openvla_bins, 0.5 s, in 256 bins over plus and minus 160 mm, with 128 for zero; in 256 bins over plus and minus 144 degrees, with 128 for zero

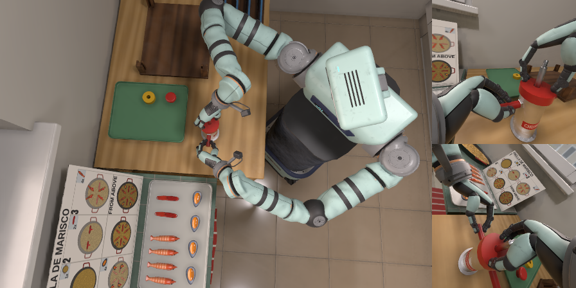R -23 -77 956, 2 22 98, -89 45 -9, 41, tips 13 12 105, 20 66 105, 6 66 105. L -28 -5 988, 3 -64 77, 100 7 2, 7, tips 13 -28 104, 18 -47 105, 3 -49 105. Base. Camera 1067, 0 -21 -98

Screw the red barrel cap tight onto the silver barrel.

128 126 119 128 128 129 129 128 128 128 128 128 129 128 128 128 128 129 128 128 128 128 0 128 128 128 128 128 128 128 128 128 128 128 128
